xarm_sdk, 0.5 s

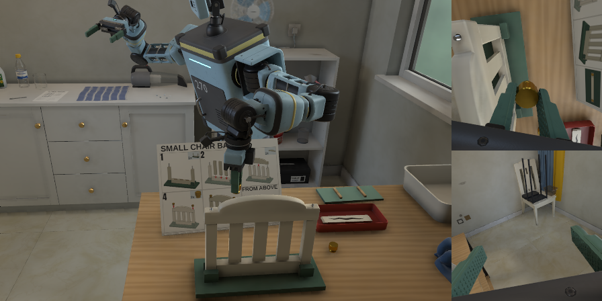R 451 -261 539, 81 51 -29, 55 -83 9, 110. L 373 598 266, -1 0 -100, -74 -67 1, 27. Base. Camera 912 1336 812, -51 -75 -43, -83 55 3
right.set_servo_cartesian([450.5, -261.2, 539.2, 162.3, -72.4, 50.4])
right.set_gripper_position(850)
left.set_servo_cartesian([372.6, 597.8, 265.7, 179.5, 0.5, -47.6])
left.set_gripper_position(206)
base.move(0.0, 0.0, 0.0)

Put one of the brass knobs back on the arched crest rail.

right.set_servo_cartesian([450.7, -261.2, 539.4, 162.4, -72.4, 50.5])
left.set_servo_cartesian([470.2, 625.9, 295.9, 180.0, 0.5, -11.5])
left.set_gripper_position(122)
base.move(-0.2, 0.0, 0.0)
